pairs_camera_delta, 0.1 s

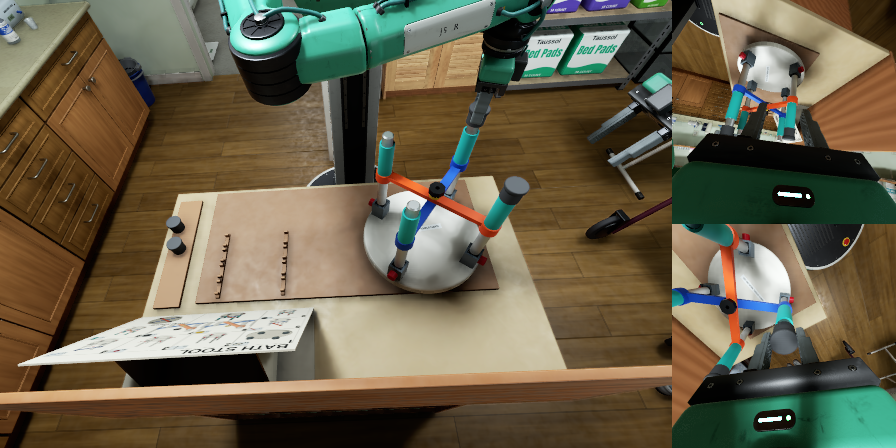R 279 -222 638, 5 55 84, 32 -80 50, 35. L 494 -139 596, -59 55 59, 21 81 -54, 50. Base. Camera 766, -5 -54 -84

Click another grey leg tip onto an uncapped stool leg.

R: position x=+0 y=+6 z=+8 rotation rx=+0.0 ry=+0.1 rz=+0.0 grip=-10 | L: position x=+0 y=+0 z=+0 | base forward=+0 left=+0 turn_left=+0.0
